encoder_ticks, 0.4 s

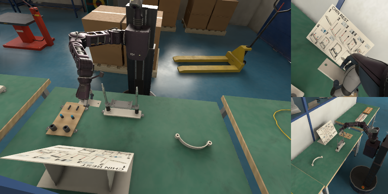R joints 104 36 -104 77 -100 61 -135, 637 -153 189, -5 2 -100, 100 4 -4, 23, tips 13 15 91, 14 62 92, 6 38 52, -9 35 47, -18 34 43. Torso joints 546. Base. Camera 1049 179 741, -68 -6 -73, -15 99 6
3234,2453,870,2930,908,2737,509,23,13,15,91,14,62,92,6,38,52,-9,35,47,-18,34,43,546,0,0,2048

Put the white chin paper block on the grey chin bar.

3228,2337,880,2947,865,2751,644,7,13,19,90,15,56,90,6,38,52,-8,34,48,-18,34,43,546,0,0,2048
